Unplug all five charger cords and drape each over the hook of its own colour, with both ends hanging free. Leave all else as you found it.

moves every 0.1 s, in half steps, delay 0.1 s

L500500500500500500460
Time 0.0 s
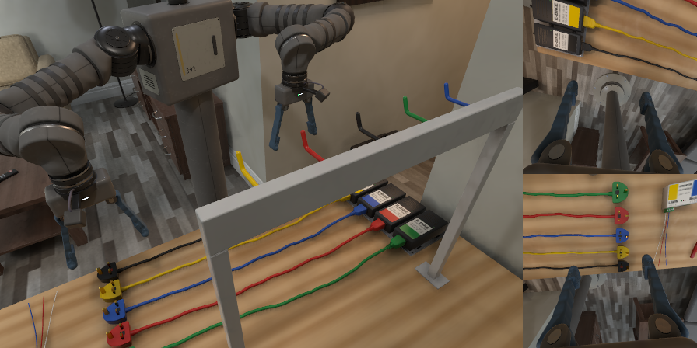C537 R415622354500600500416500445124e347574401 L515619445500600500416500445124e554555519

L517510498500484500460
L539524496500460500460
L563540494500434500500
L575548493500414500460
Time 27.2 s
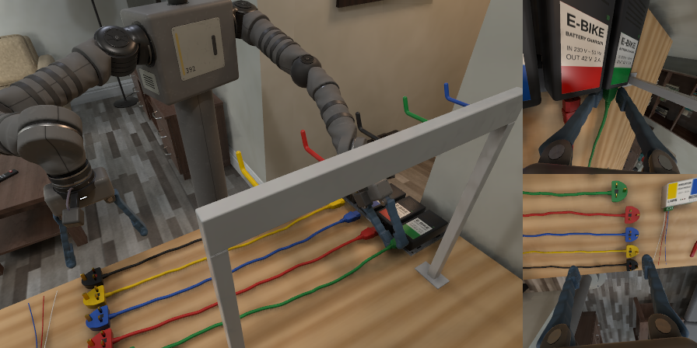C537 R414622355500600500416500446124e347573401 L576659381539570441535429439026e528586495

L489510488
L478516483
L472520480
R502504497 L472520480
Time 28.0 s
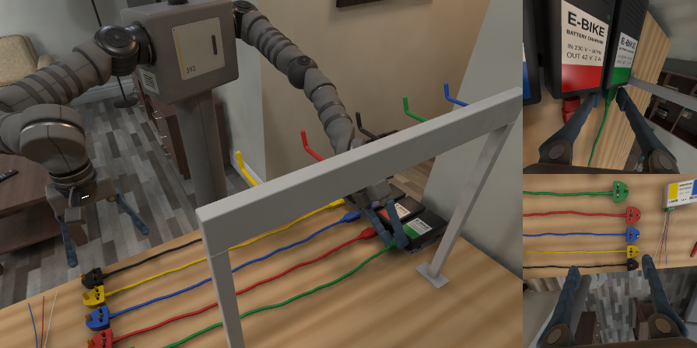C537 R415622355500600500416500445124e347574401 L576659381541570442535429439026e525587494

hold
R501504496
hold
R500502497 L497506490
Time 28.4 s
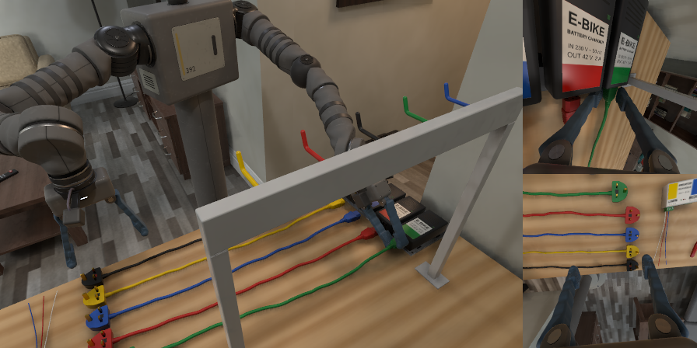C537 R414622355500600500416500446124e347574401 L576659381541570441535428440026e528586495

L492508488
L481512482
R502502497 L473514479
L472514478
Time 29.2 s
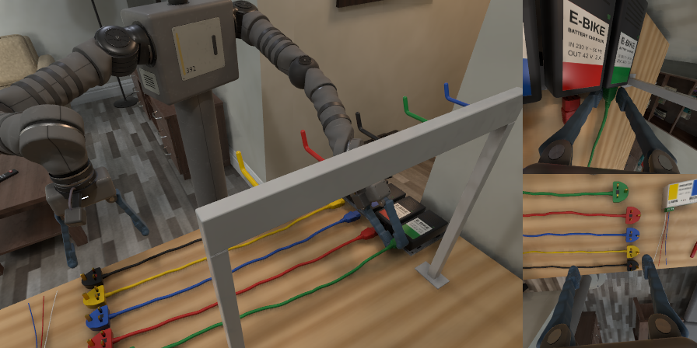C537 R415622355500600500416500445124e347573401 L576659381543569442535428440026e526587494

L462514474
L460514473
L458514472
L457514471
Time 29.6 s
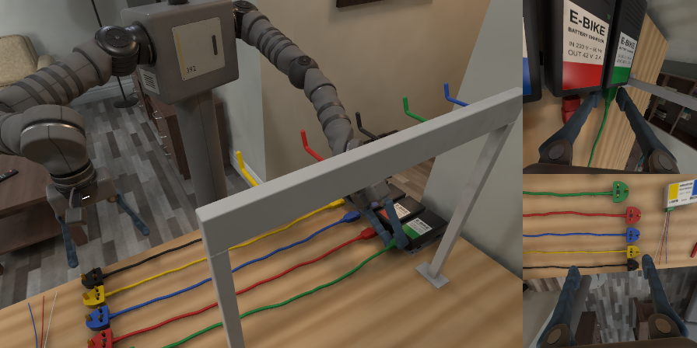C537 R415622355500600500416500445124e347574401 L576659381543569443535428440026e526587494

L454514468
L451514469
R499504494 L449514467
L448514466
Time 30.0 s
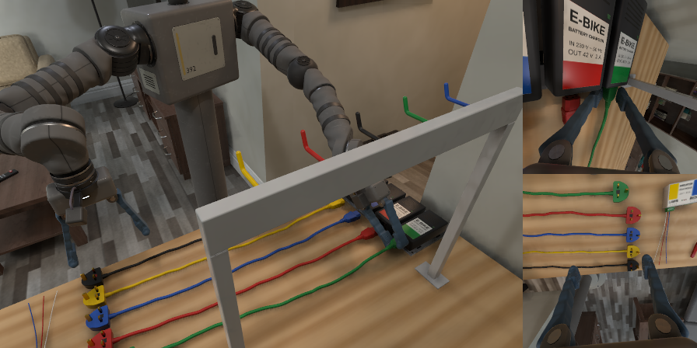C537 R415622355500600500416500445124e347574401 L576659381544569443535428440026e525587494

L446514465
L443514462
L501504496500500500500
hold
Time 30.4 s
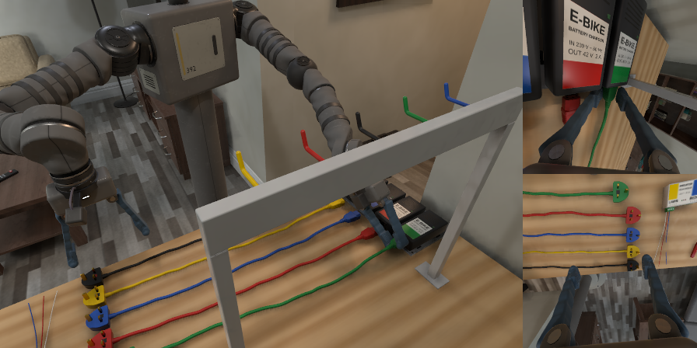C537 R415622355500600500416500445124e347574401 L576659381544570443535428440026e524587493

hold
hold
R501502498 L495504491
L493504489
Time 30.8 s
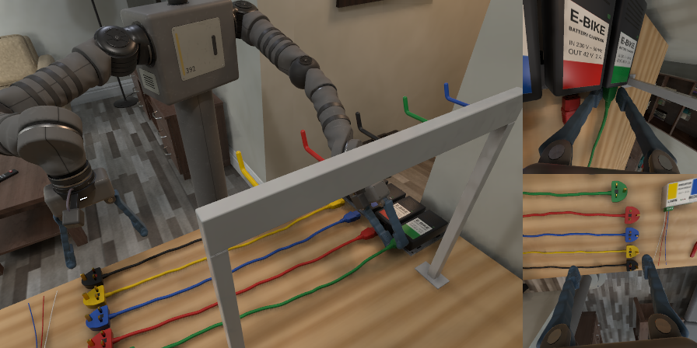C537 R414622355500600500416500446124e347574401 L576659381544569443535428440026e527587494

L484506485
R501502498 L475508480
L471510479
L471510479
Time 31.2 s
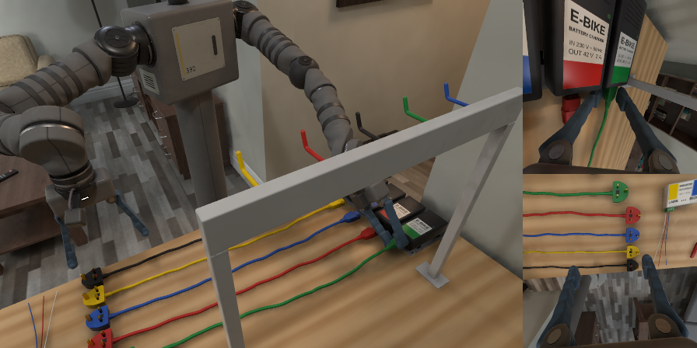C537 R415622355500600500416500445124e347574401 L576659381544569443535428440026e526587494

R500502497 L469510478
L467510477
R502502497 L465510477
L463510476
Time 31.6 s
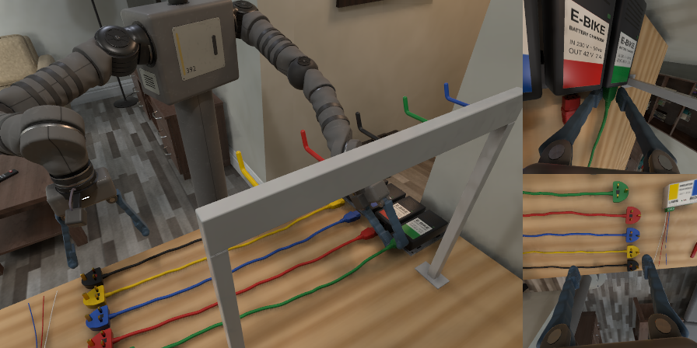C537 R415622355500600500416500445124e347573401 L576659381545569443535428440026e525587494

L462510474
R500502497 L460510473
L457510471
L454510471
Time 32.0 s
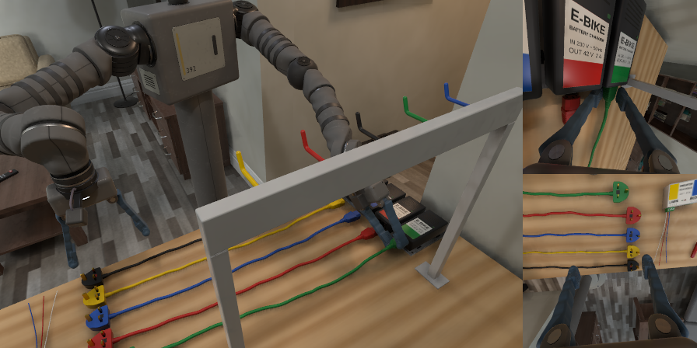C537 R415622355500600500416500445124e347574400 L576659381545569444535428440026e525587494

L452510470
L451510469
L448510466
L446510465
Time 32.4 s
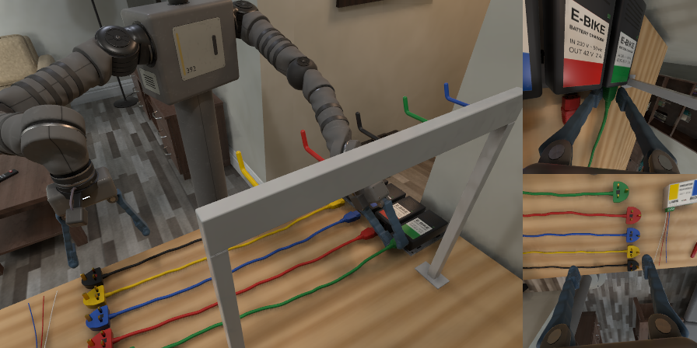C537 R415622355500600500416500445124e347574401 L576659381546569444535428440026e524587493

L443510465
L442510464
L439506461
L434504458
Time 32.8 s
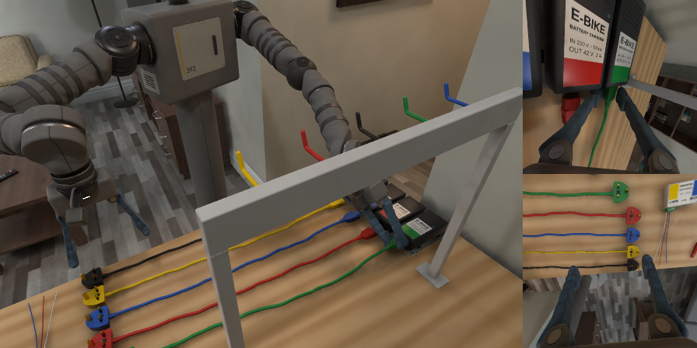C537 R415622355500600500416500445124e347574401 L576659381546569444535428440026e524587493

hold
hold
L498502496500500500500
hold
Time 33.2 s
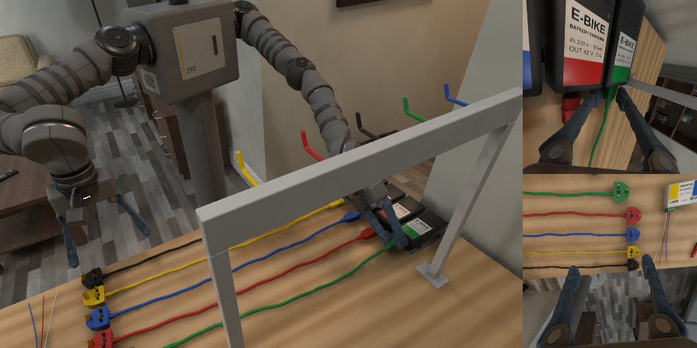C537 R415622355500600500416500445124e347574400 L576659381547569445535428440026e523587493

L498502496
hold
R501502498 L493502492
R501502498500500500500 L495502493500500500510
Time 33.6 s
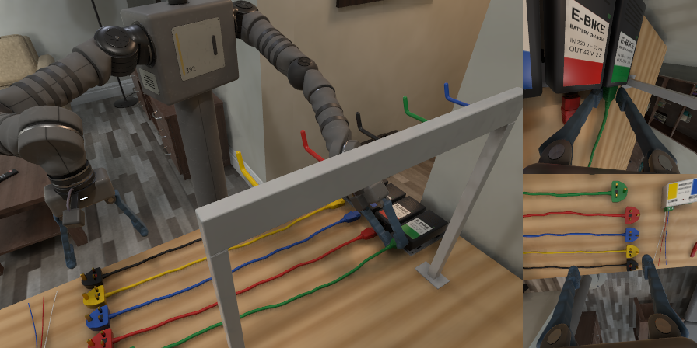C537 R414622355500600500416500446124e347574401 L576659381546569445535428440026e525587493

L501500498501500498505
L506498505502502501500
L507500508501510508500
R500500500 L503506512502518514500
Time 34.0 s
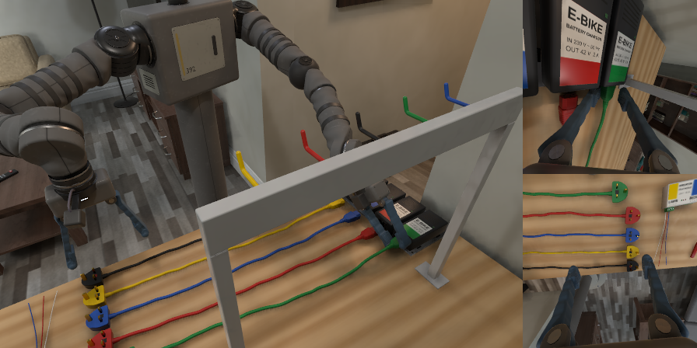C537 R415623354500600500416500446124e347574401 L576658381545569443536428441035e526587494

L503502512499524517500
L503500512499524517500
hold
L507498508501510506500
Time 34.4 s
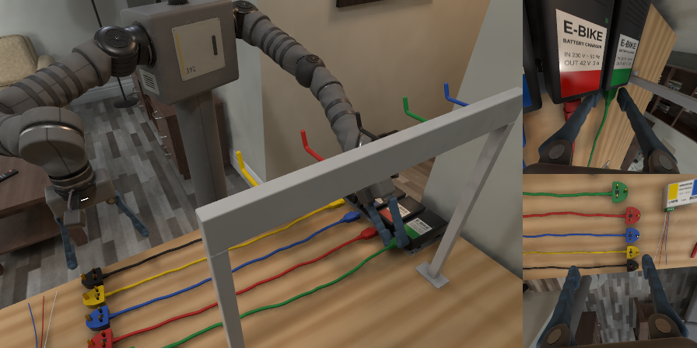C537 R415623355500600500416500446124e347573401 L576659382531572438536431437031e531587498

R500500500
L508500506
hold
hold
